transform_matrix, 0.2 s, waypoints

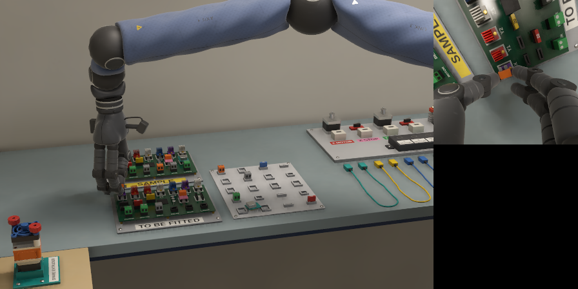R 992 75 45, -4 2 -100, -28 96 3, 18, tips 0 -21 177, 15 19 178, -15 19 178. Base. Camera 6 1234 774, 48 -78 -39, -85 -52 -1
matrix: -0.958 -0.283 -0.037 0.992 -0.284 0.959 0.023 0.075 0.029 0.033 -0.999 0.045; gripper: 0.018; thumb: 0.000 -0.021 0.177; index: 0.015 0.019 0.178; middle: -0.015 0.019 0.178
base: 0.000 0.000 0.000

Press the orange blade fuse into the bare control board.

matrix: -0.959 -0.283 -0.037 0.993 -0.284 0.959 0.023 0.075 0.029 0.033 -0.999 0.045; thumb: 0.000 -0.021 0.176
